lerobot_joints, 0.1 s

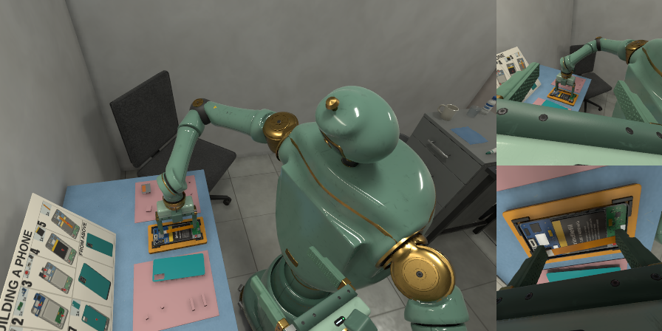R joints 75 67 -87 118 99 -86 1, 410 -296 49, 3 8 -100, -97 23 -1, 99. L joints 50 57 -8 133 -67 65 -47, 345 128 457, 3 -100 -10, -99 -2 -10, 110. Torso joints 292. Base. Camera 542 258 898, -41 -58 -70, -86 50 9
{"right_j1.pos": 74.8, "right_j2.pos": 67.1, "right_j3.pos": -87.1, "right_j4.pos": 118.2, "right_j5.pos": 98.8, "right_j6.pos": -86.4, "right_j7.pos": 0.7, "right_grip.pos": 90, "left_j1.pos": 50.1, "left_j2.pos": 56.7, "left_j3.pos": -7.9, "left_j4.pos": 133.3, "left_j5.pos": -66.7, "left_j6.pos": 64.8, "left_j7.pos": -47.3, "left_grip.pos": 100, "t1.pos": 292.1, "forward.pos": 0.0, "left.pos": 0.0, "turn_left.pos": 0.0}

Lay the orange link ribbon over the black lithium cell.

{"right_j1.pos": 71.7, "right_j2.pos": 71.3, "right_j3.pos": -86.1, "right_j4.pos": 117.2, "right_j5.pos": 98.9, "right_j6.pos": -79.5, "right_j7.pos": -5.6, "right_grip.pos": 87, "left_j1.pos": 50.1, "left_j2.pos": 56.7, "left_j3.pos": -7.9, "left_j4.pos": 133.2, "left_j5.pos": -66.7, "left_j6.pos": 64.9, "left_j7.pos": -47.4, "left_grip.pos": 100, "t1.pos": 292.1, "forward.pos": 0.0, "left.pos": 0.0, "turn_left.pos": 0.0}
